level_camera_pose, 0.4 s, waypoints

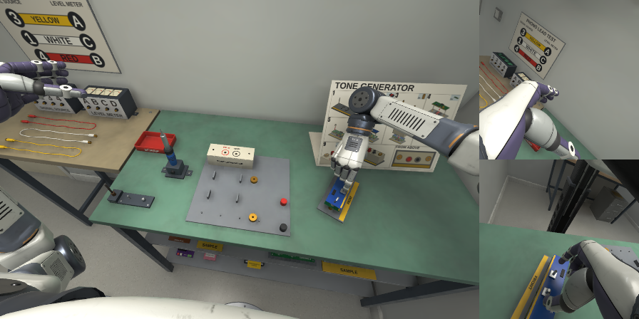R 331 496 343, 20 97 -14, -59 1 -81, 43, tips 15 7 125, 15 86 126, 7 43 74, -10 41 66, -22 39 60. L -335 199 373, 67 33 67, 69 6 -72, 96, tips 15 12 123, 21 -106 124, 4 -106 125, -13 -107 122, -28 -104 102. Base. Camera 1446, 0 76 65, 100 0 0
R583624336520597486441501419043t500500500i500500500m500500500r500500500l500500500 L416550343567533567569506428096t500500500i500500500m500500500r500500500l500500500 B500500500

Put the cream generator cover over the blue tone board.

R583622336520597486441501419043i500501500m499500502l501500500
